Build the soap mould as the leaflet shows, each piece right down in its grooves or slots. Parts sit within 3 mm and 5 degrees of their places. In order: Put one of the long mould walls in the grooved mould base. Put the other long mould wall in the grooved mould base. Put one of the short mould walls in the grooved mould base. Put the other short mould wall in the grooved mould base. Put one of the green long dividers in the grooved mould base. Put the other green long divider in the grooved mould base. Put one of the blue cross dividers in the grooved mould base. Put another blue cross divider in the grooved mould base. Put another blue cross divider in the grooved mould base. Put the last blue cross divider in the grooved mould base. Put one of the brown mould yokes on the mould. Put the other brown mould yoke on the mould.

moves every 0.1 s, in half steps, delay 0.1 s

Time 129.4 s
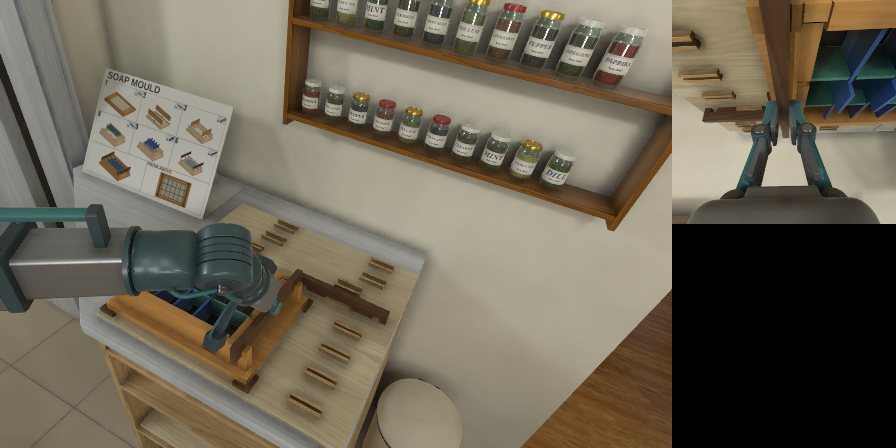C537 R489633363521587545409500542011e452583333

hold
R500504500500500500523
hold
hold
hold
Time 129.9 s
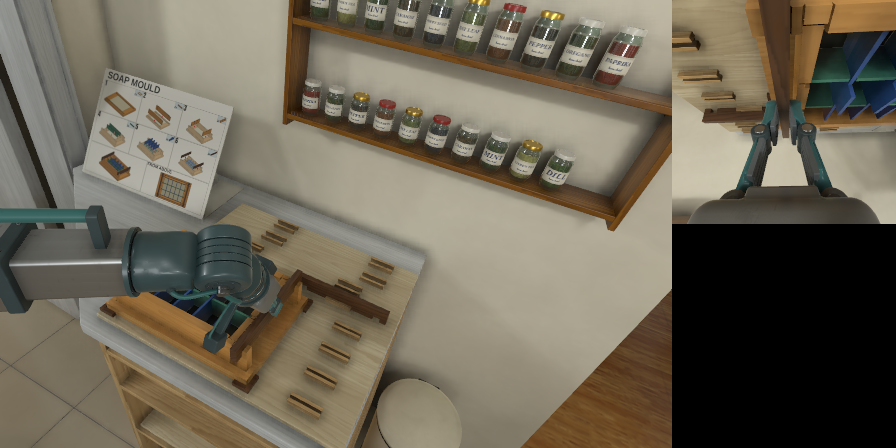C537 R489633363521587545409500542017e452584333

hold
hold
hold
hold
R502476500
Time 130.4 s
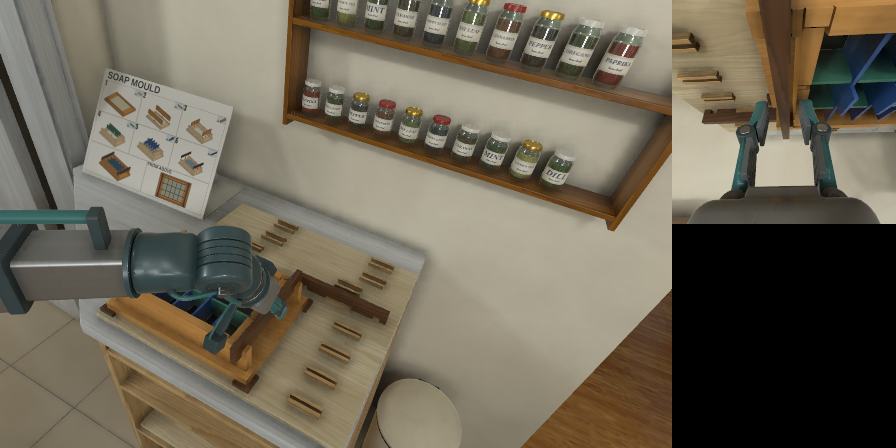C537 R489633363521587545409500542034e452584333

R506456503498506500500
R521454514498524502500
R536468528496546502500
R550484539496564504500
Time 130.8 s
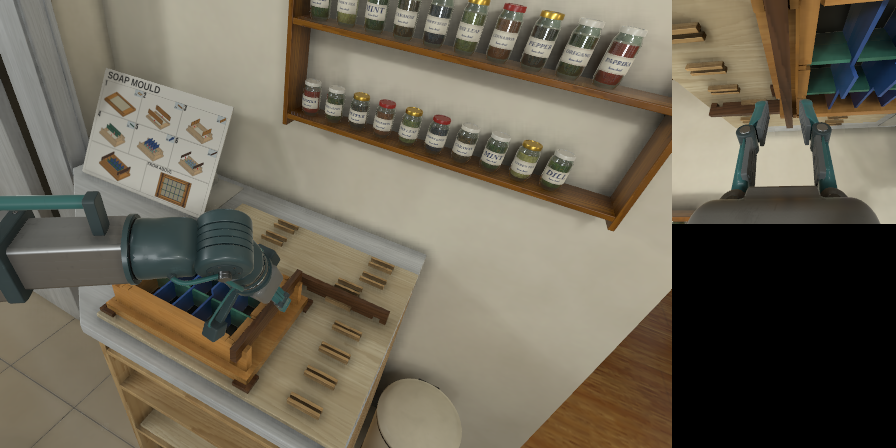C537 R490628364524587543413500549034e452579334

R556492542496574504500
R560494544496576504500
R560496544496576504500
R560498544498576504500
